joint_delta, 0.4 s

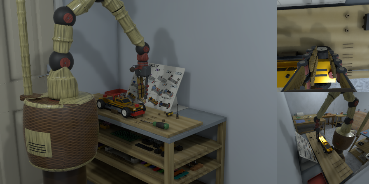R joints 32 8 37 100 -1 34 -12, 442 -265 133, -1 -1 -100, -33 -94 1, 26. Torso joints 251. Camera -1469 -1260 697, 85 46 -25, 47 -88 -1

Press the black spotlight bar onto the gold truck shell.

R580595479401502524411500
